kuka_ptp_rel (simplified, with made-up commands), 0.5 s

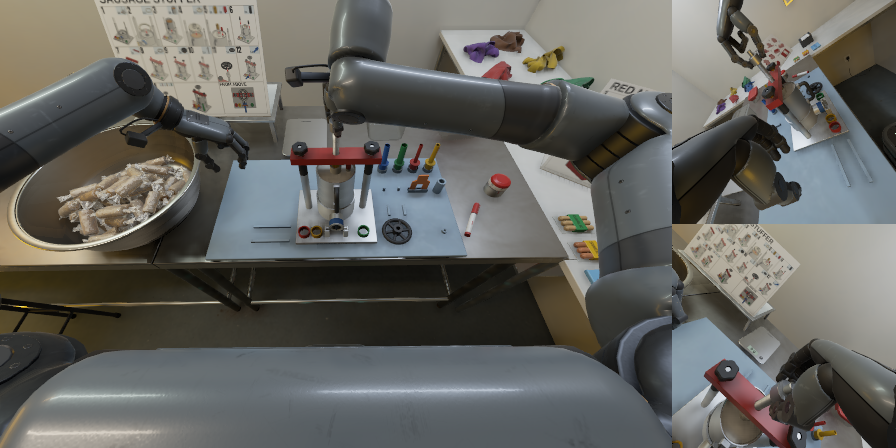R joints 76 49 -65 117 53 -84 75, 571 -3 329, 1 -1 -100, 99 14 1, 26, tips 16 23 124, 25 66 125, 6 66 126, -13 41 58. L joints 43 79 -40 106 111 -63 -43, 549 258 233, 0 0 -100, -31 95 0, 42, tips 17 -17 123, 26 -77 124, 6 -76 124, -13 -41 66. Torso joints 774. Base. Head 0 58. Camera 119 0 654, 52 0 -85, -1 -100 0

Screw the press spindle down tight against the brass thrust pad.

R: PTP_REL {A1 -2.64, A2 4.42, A3 6.72, A4 -6.82, A5 28.09, A6 19.34, A7 -58.83}
R: GRIP(35.3)
R: SET_thumb({thumb_x 1.0, thumb_y -2.0, thumb_z 0.0})
R: SET_index({index_x 1.1, index_y 5.9, index_z 0.0})
R: SET_middle({middle_x 0.0, middle_y 7.2, middle_z -0.9})
R: SET_ring({ring_x 0.2, ring_y -1.5, ring_z 7.8})
L: PTP_REL {A1 -0.02, A2 -0.06, A3 0.03, A4 -0.30, A5 0.15, A6 -0.11, A7 -0.27}
L: GRIP(42.1)
